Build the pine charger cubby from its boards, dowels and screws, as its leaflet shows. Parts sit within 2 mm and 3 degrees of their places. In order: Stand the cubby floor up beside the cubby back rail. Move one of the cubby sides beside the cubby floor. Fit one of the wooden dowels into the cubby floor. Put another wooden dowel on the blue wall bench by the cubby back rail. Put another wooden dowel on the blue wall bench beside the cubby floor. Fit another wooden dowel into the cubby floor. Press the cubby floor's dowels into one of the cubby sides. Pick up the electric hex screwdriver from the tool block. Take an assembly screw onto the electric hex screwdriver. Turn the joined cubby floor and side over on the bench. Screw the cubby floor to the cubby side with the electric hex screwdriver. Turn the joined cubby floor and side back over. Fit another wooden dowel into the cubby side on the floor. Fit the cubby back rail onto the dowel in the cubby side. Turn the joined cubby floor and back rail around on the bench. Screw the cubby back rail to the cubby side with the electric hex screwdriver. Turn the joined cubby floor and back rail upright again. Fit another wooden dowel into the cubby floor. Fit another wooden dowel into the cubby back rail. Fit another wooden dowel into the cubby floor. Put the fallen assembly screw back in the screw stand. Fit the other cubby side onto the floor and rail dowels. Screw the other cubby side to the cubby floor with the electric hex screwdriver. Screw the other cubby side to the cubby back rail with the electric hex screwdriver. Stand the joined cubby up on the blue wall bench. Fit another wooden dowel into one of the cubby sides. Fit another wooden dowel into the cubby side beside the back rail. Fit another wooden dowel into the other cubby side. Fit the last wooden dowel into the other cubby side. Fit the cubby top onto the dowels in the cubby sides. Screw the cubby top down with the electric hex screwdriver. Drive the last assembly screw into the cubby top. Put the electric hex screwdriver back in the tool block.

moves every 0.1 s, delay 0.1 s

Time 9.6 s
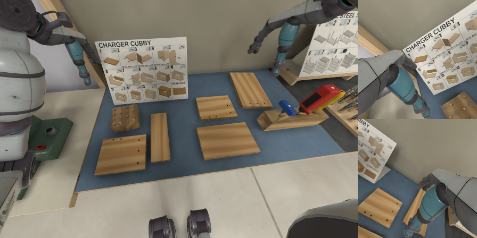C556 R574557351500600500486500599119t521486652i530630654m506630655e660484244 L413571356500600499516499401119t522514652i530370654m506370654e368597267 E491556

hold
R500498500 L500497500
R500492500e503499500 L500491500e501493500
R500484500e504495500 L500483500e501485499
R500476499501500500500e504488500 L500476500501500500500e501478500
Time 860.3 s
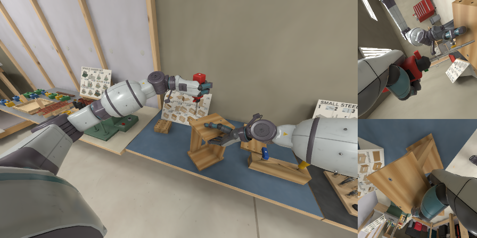C537 R538606366418499558499600501027t521534653i530582655m505582654e639536246 L537555388589503545455513588000t513444640i527462631m508456597e381581338 E533536

R495500496499516500500
R496501496499517500500
R497502496499517500500
R499501497499518500500
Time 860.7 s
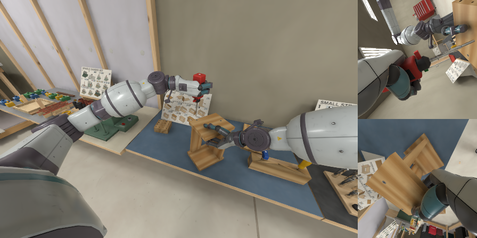C537 R537606366433498574499600501027t521534653i530582655m505582654e628511255 L537554388589503545455513588000t513444640i527462631m508456597e382582338 E533536

R500501498499519499500e435443530
R500501498499519499500e446463524
R500502498499515499500e464480516
hold
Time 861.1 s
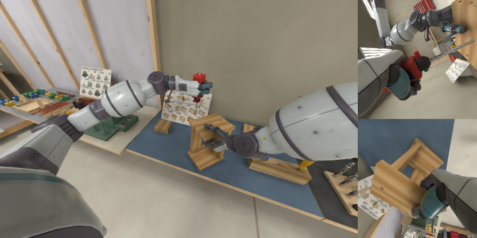C537 R537606366453499588499600501027t521534653i530582655m505582654e604488266 L537554388589503545455513588000t513444640i527462631m508456597e382581338 E533536

R500501499500503500500
Rt501502500
hold
hold
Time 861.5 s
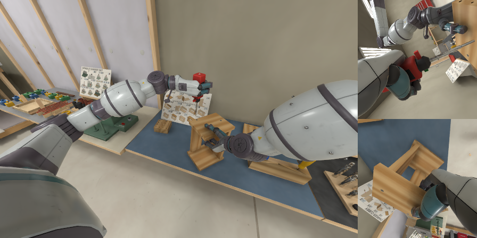C537 R537606365457499590499600501028t521533653i530582655m505582654e599485268 L537554388589503545455513588000t513444640i527462631m508456597e381581338 E533536

R498499502t501500500i500496500m501497500e501500500
R497497504500500499500i500495500m501496500e502502500
Ri500494500m500496500e501501500
R499499501i500494500m500496500
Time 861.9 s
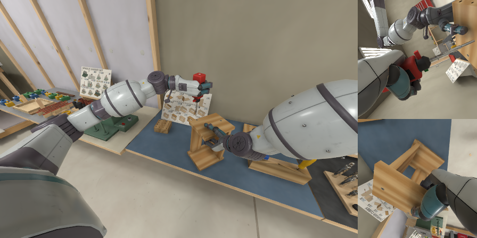C537 R537605367457499590500600501024t522534653i530578655m506579654e600486269 L537554388589503545455513588000t513444640i527462631m508456597e381581338 E533536

Ri500494500m500496500
Ri500494500m500496500
Ri500494500m500496500
Ri500499499m500496500
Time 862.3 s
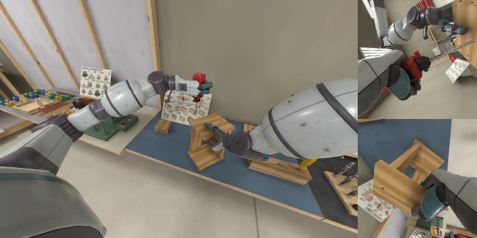C537 R537605367457499590500600501019t522534653i530572655m506574654e600486268 L537554388589503545455513588000t513444640i527462631m508456597e381581338 E533536

Rm500495500
Rt499500500m500495500
Rt500506499i499494499m500499499
Rt501518495i499486496m500496497
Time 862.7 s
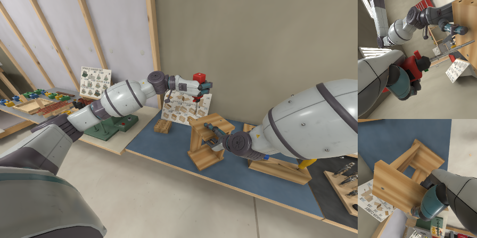C537 R537605367457499590500600501018t522534653i530572654m506571655e600486268 L537554388589503545455513588000t513444640i527462631m508456597e381581338 E533536

Rt503531490i499478492m501491495
Rt504538484i499472487m501487493
Rt504537485 L502494501500499501500
Rt504537485i498471487m501487494 L511477505499497502500
L521460509499495503500
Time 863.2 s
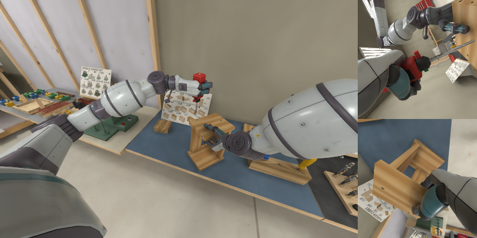C537 R537605367457499590500600501012t522538652i530570655m506571654e600486268 L538554388589503546454513588000t513444640i527462631m508456597e382581338 E533536

L529453513499493504500e528478524
L534455515498491505500e536486525
L536455516498491504500e543487526
L532460514498491504500e536483522
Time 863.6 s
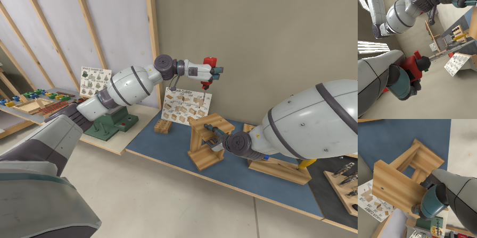C537 R537606367457499590500600500011t522538653i532570655m507570654e600486269 L548538393584507553446512584000t513444640i527462631m508456597e393574347 E533536

L518474508e521485513
L506490502e505492504
Le499498500
hold
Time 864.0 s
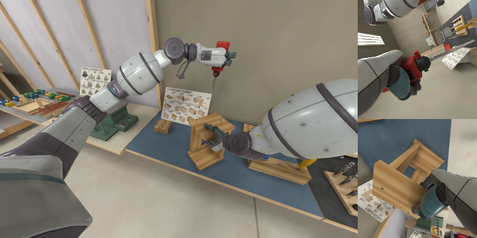C537 R536605367457499590499600500011t522538653i532570655m507570654e599486269 L556527398580511559440511579000t513444640i527462631m508456597e403569353 E533536

hold
hold
hold
L500500500
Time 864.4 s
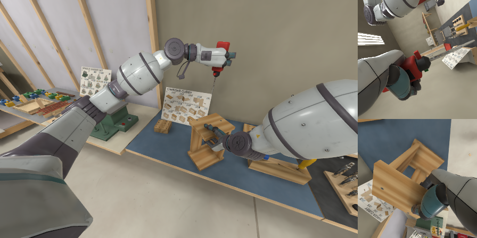C537 R537606367457499590499600500011t522538653i532570655m507570654e600486268 L556527398580510559440512579000t513444640i527462631m508456597e403569353 E533536

hold
hold
hold
R514492508497499506500
R528485516494499513500
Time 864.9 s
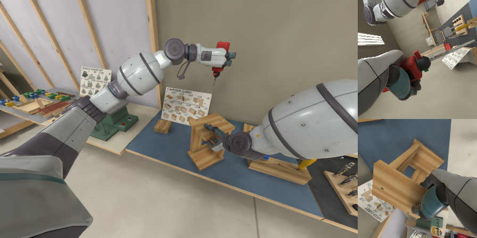C537 R537606367457499590500600500011t522538653i532570655m507570654e600486268 L557527398580510559440511579000t513444640i527462631m508456597e403570353 E533536

R541482521493500516500
R543484520493499516500
R542487521493499516500
R537489521493499515500t505537484i497471485m499488494
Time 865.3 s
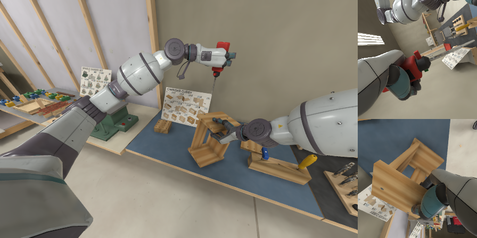C537 R550600374457500590480597491011t522538653i532570655m507570654e623500254 L557527398580511559440511579000t513444640i527462631m508456597e403570353 E533536

R513487516494499513500
R485486510496499510500
R462487504498500506500
R453492500499500504500
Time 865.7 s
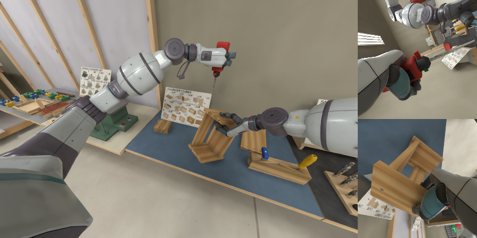C537 R556596380456501590463591481012t521538652i530569655m505571655e633516247 L557527398580511559440511579000t513444640i527462631m508456597e403569353 E533536

R451495498500500503500
R453498498499500504500
R455498499499500504500
R455499499499500503500
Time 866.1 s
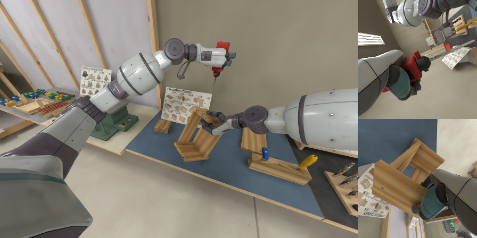C537 R538595380456500590458588479011t521539652i530570655m505571654e627512257 L557527398580510559440512579000t513444640i527462631m508456597e404570353 E533536

R454499498499500503500
R452499498499500503500
R453500498498500504500
R456502499498499504500
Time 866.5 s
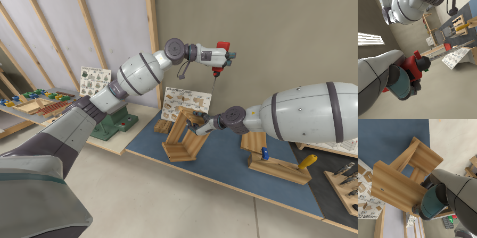C537 R519595381457501590454586477011t521539652i530570655m505572654e616509267 L557527398580510559440512579000t513444640i527462631m508456597e403570353 E533536

R466507503497499507500
R480511507496500510500
R506512513494500513500
R528515517493499515500
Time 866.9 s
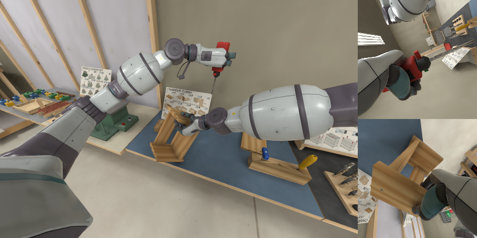C537 R505597383456500590447581474012t520537652i530568654m505571654e611515275 L557527398580510559440512579000t513444640i527462631m508456597e404570353 E533536

R540520521492499516500t509540484i499475488m502489495
R541524521491499517500
R538527520491499517500t507541484i499477489m501489495
R535531519491499516500
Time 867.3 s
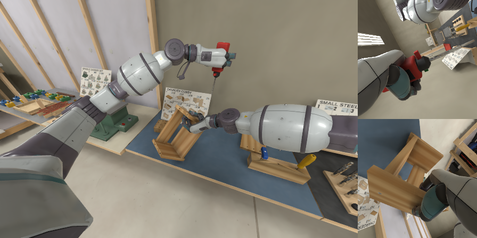C537 R517602391456500590431565467012t519534653i530565654m506568653e622542269 L557527398580511559440511579000t513444640i527462631m508456597e403570354 E533536

R531533518491499516500
R529535517491499516500e495555494
R528538515491499516500e491551497
R528537515492500516500e487546499
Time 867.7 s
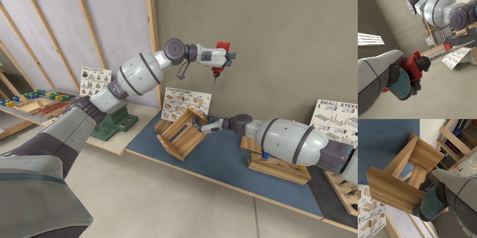C537 R533612398456501590419543460012t520534653i530565654m505567653e624566264 L557527398580511559440511579000t513444640i527462631m508456597e403570353 E533536

R528534514493500516500t505541484i498475487e484541501
R526535512493500516500e480538504
R523535510493500515500e478535505
R519532509494501513500e477530507
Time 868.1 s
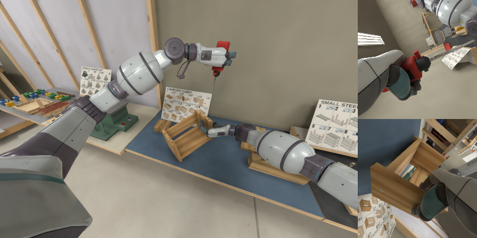C537 R545626403455501589412518456012t521535653i531566654m505567653e618582264 L557527398580511559440511579000t513444640i527462631m508456597e403569353 E533536

R514526507495501510500
R509520504497501507500
R504510501499500504500
R501504499
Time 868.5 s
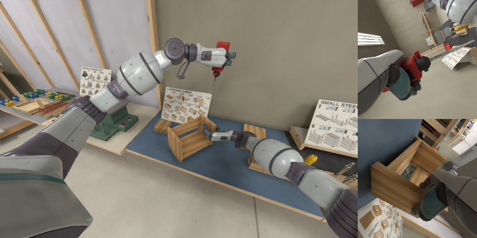C537 R551638406456501590410501456012t521535653i531566654m505567653e610592267 L557527398580510559440512579000t513444640i527462631m508456597e403569353 E533536

Rt503541484
hold
R499500499t501531491i498481491m501493496
Rt500511498i499493498m500497499
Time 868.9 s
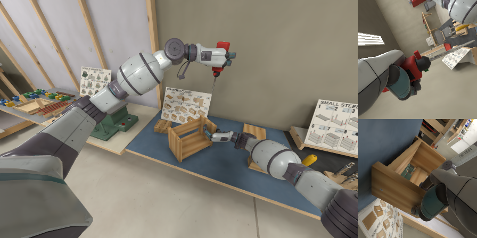C537 R552639407456500590410499456012t521535653i531566654m505567653e608593268 L557527398580510559440511579000t513444640i527462631m508456597e403570353 E533536

Rt500500499i499500500m500501500
Rt499500499i499501500
Rt499500499i499501499m500502500
Rt499501500i500501500
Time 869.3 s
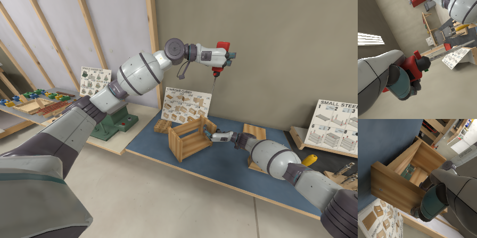C537 R551639407455500590410500455016t522531653i532567655m505568653e608593268 L557527398580510559440512579000t513444640i527462631m508456597e403570353 E533536

Rt499499500i500503500m500503500
R500500499t499497499i500509500m500509500
Rt499495500i499515500m500513501
Rt499492500i499516500m500515501
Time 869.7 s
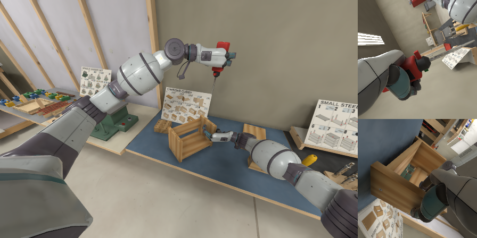C537 R551639406455500590410500455024t521529653i531573654m505574653e609593268 L557527398580510559440511579000t513444640i527462631m508456597e403570353 E533536

Rt500492500i499515500m500514501
Rt500495500
Rt501499500
Rt500502500
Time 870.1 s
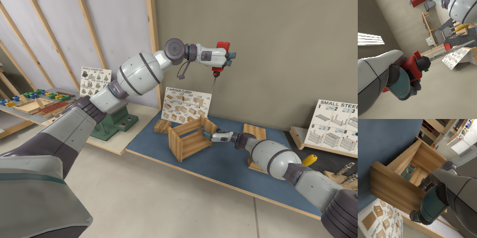C537 R551639406455500590410500455048t521521653i530590654m505590655e609593268 L557527398580510559440512579000t513444640i527462631m508456597e403570353 E533536

Rt500503500
Rt500503500
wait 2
R501498498
R506491489
R511482479
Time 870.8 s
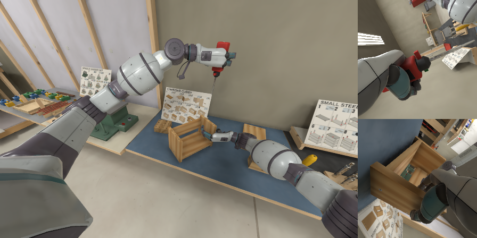C537 R552638406455500590410500455046t521525653i530591654m505591655e609593267 L557527398580510559440512579000t513444640i527462631m508456597e403570353 E533536

R515477473
R515476471
R515477472
R514477473
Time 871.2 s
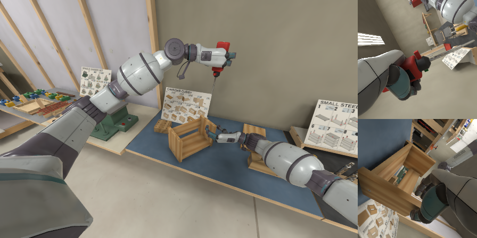C537 R557629395456500590410500456046t521525653i530591654m505591655e621589257 L557527398580510559440511579000t513444640i527462631m508456597e403570353 E533536

R514477474e526484475
R513479475e523484476
R509486483
hold
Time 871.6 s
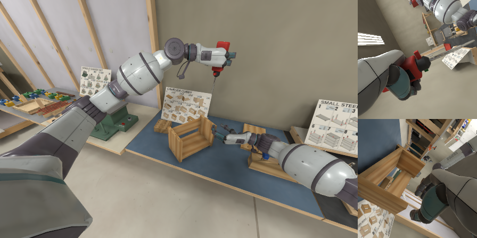C537 R563620385456500590410500456046t521525653i530591654m505591655e632583246 L557527398580510559440512579000t513444640i527462631m508456597e403570353 E533536

hold
hold
hold
hold
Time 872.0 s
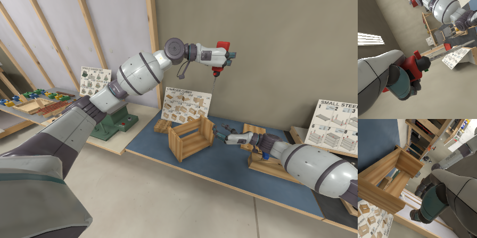C537 R563620384456500590410500456046t521525653i530591654m505591655e633582244 L557527398580510559440512579000t513444640i527462631m508456597e403569353 E533536

R501499499
R501500499
hold
hold
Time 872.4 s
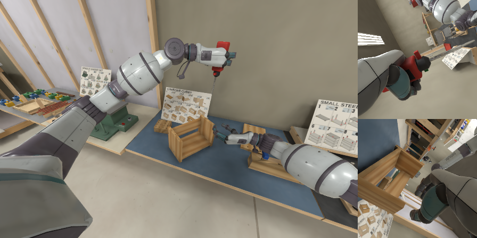C537 R563620384455500590410500455046t521525653i530591654m505591655e633582244 L557527398580510559440511579000t513444640i527462631m508456597e403570353 E533536

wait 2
Rt500499501i499503501
Rt500491502i498512503m501489493
Rt500477502i495525502m502470472
Rt500468499i493528499m502468454
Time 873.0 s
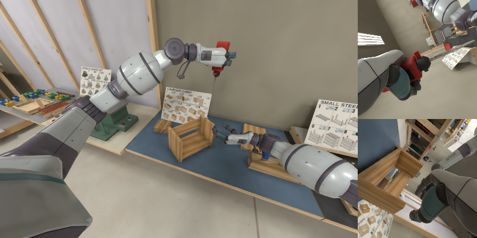C537 R563620384456500590410500456051t521520655i529599657m506584650e633582244 L557527398580510559440511579000t513444640i527462631m508456597e403569353 E533536

Rt500471497i493526496m501477451
Ri497516496m501492467
Rt500492498i498508498
Rm501500494
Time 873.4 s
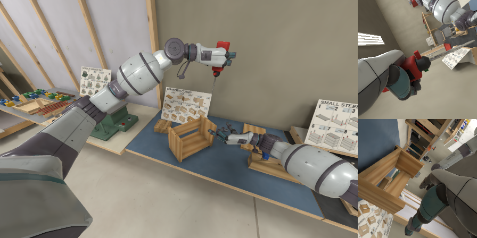C537 R563620384455500590410500455084t521488652i522629653m508555597e633582244 L557527398580510559440511579000t513444640i527462631m508456597e403569353 E533536

hold
R496491494
R490475483
R485462474
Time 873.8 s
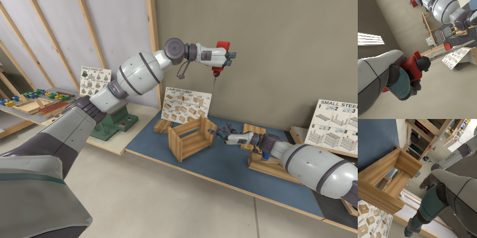C537 R562617383456500590410500456084t521486652i522628653m509555593e634582243 L557527398580510559440512579000t513444640i527462631m508456597e403569353 E533536

R483459470
R482459471
R483460472e515477481
R487468478e511480486
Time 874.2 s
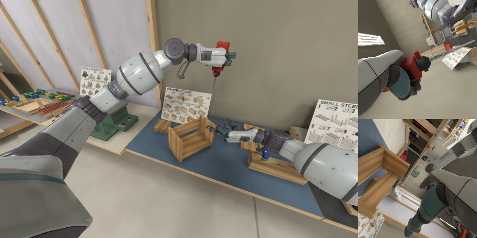C537 R555601372456500590410500456084t521486652i522628653m509555593e641575235 L557527398580510559440511579000t513444640i527462631m508456597e403570353 E533536

R493484488
hold
hold
hold
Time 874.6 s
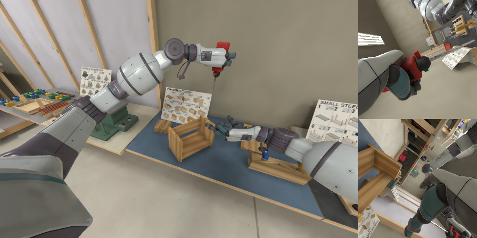C537 R552595367456500590410500456084t521486652i522628653m509555593e644569231 L557527398580510559440512579000t513444640i527462631m508456597e403570353 E533536

hold
B500500501
B503500509
B509501523
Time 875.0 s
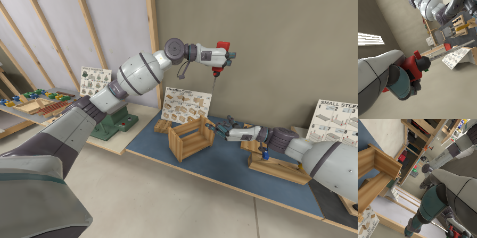C537 R552595367456500590410500456084t521486652i522628653m509555593e644570231 L557527398580510559440511579000t513444640i527462631m508456597e404570353 E533536

B516501541
R499502503499500500500 B521502556
B525503566
B527504571
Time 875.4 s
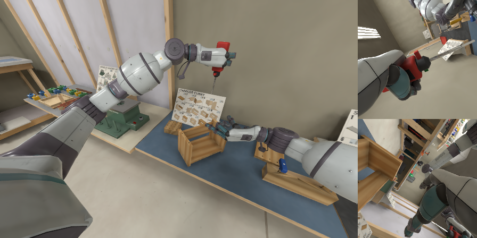C537 R552595367456500590410500456084t521486652i522628653m509555593e643569226 L556527398580510560439511579000t513444640i527462631m508456597e406569354 E533536

B527503573
R499499499 B526503569
B523502561
B518502548
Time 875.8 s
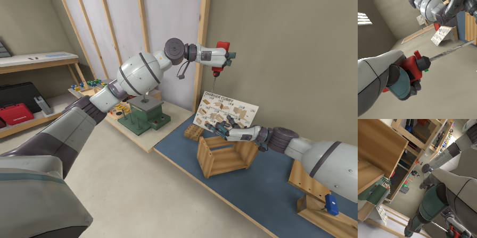C537 R552595367456500590410500456084t521486652i522628653m509555593e644569226 L557527398580510559440512579000t513444640i527462631m508456597e406570353 E533536

B512501532
B505501515
hold
hold
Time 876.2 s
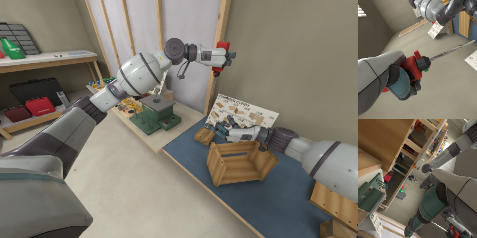C537 R552595367456501590410500456084t521486652i522628653m509555593e644569230 L557527398580511559440512579000t513444640i527462631m508456597e404570352 E533536

hold
hold
hold
hold
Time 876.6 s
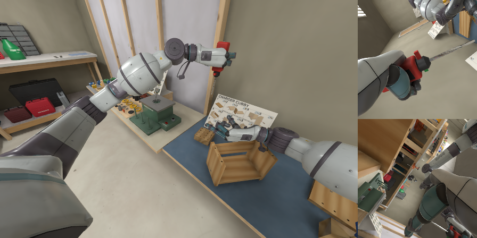C537 R552595367456500590410500456084t521486652i522628653m509555593e644569231 L557527398580510559440511579000t513444640i527462631m508456597e403570353 E533536

hold
R500499499
hold
hold
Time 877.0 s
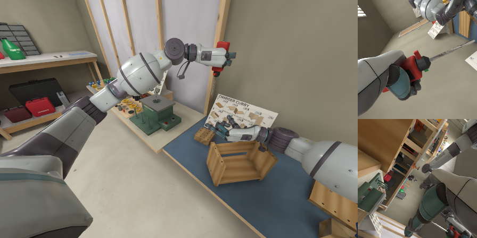C537 R552595367456500590410500456084t521486652i522628653m509555593e644569231 L557527398580510559440511579000t513444640i527462631m508456597e403570353 E533536

R500500505495506502500t500503501i500497501
R500499509490511505500t500506501i500493501
R499497510488514506500t500509501i500490501
R500497510488514506500t500510500i500490500
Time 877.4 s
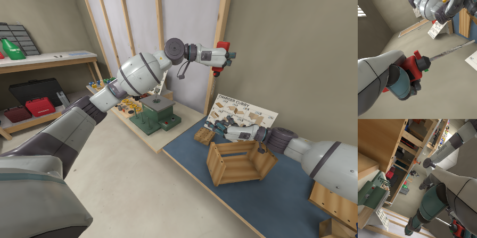C537 R553595370464507593407492465077t521491653i522622655m509555593e644569230 L557527398580510559440512579000t513444640i527462631m508456597e403570353 E533536

R500498511487515506500t500510500i500490500
R500498511487515506500t500511500i500490500
R500498511488514506500t500511500i500489498
R500498511488514506500t500511499i500489492
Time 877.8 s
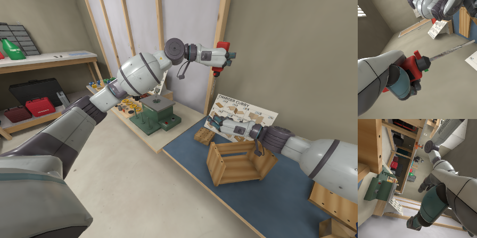C537 R553594375483521596403480487058t522504653i522609655m509555593e644567231 L557527398580510559440511579000t513444640i527462631m508456597e403570353 E533536

R500499512487514505500t500510494i501490487
R499498512487515505500t501511487i502491484
R500499513488515506500t502511482i502491488
R500501512488514506500t502506487i502491493
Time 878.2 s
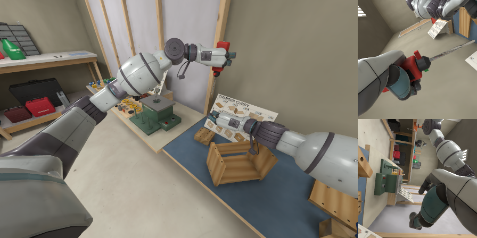C537 R554595380500538593405472511036t522518644i524594639m509555593e643563236 L557527398580510559440511579000t513444640i527462631m508456597e403570353 E533536

R500502513488514505500t501506492i501490498
R500503513488515505500t500507497i501490500
R499508513487515506500t500510498i501490500
R500510513487514506500t500508500i500495500
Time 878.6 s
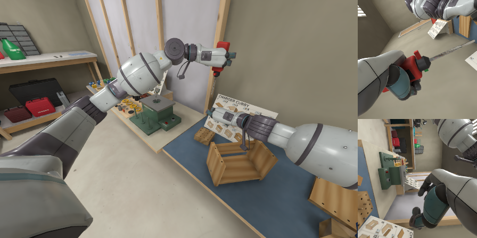C537 R555597385514553583412468535021t524527634i526582636m509555593e640560242 L557527398580510559440511579000t513444640i527462631m508456597e403570353 E533536

R500514514488514505500t500507500i500496500
R501520514488515505500t500507500
R501526514488515506500t500497499i500498499
R501530515488514506500t501499499i501496498m500499497
